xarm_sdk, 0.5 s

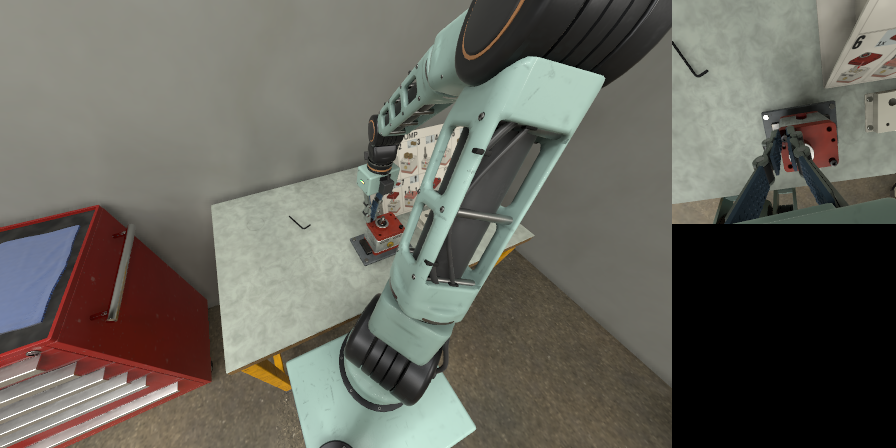R 391 -187 136, 0 0 -100, 10 -100 0, 11. Base. Camera -9 105 662, 59 -25 -76, -39 -92 0
arm.set_servo_cartesian([391.2, -186.7, 135.8, -179.8, 0.0, 5.5])
arm.set_gripper_position(69)
base.move(0.0, 0.0, 0.0)

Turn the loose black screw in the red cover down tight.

arm.set_servo_cartesian([388.4, -182.5, 136.4, -179.9, -0.2, 60.5])
arm.set_gripper_position(102)
base.move(0.0, -0.1, 0.0)
